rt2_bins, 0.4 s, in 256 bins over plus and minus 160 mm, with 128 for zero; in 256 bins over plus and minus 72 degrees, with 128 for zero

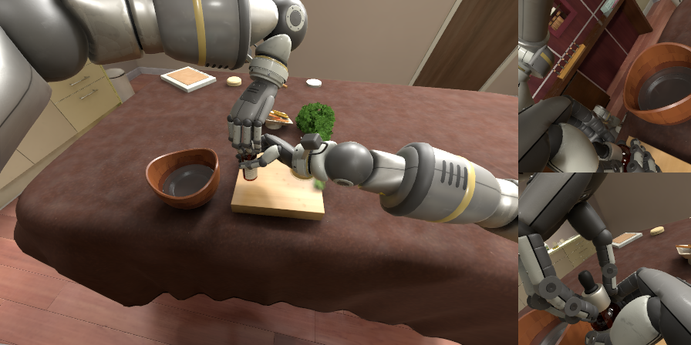R 575 64 104, -22 89 -39, 97 25 3, 11, tips 14 23 104, 18 47 105, 3 47 106, -10 54 102, -24 51 92. L 577 53 143, -6 -3 -100, 85 -52 -4, 17, tips 12 -23 104, 17 -52 105, 4 -53 105, -10 -48 102, -23 -49 92. Camera 286 6 385, 67 5 -74, 8 -100 0

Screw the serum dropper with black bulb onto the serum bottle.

0 128 128 128 128 128 128 255 128 128 128 128 128 128 128 128 128 128 128 128 128 128 128 128 127 128 127 128 120 196 129 136 130 129 123 129 128 124 129 128 127 128 128 126 128
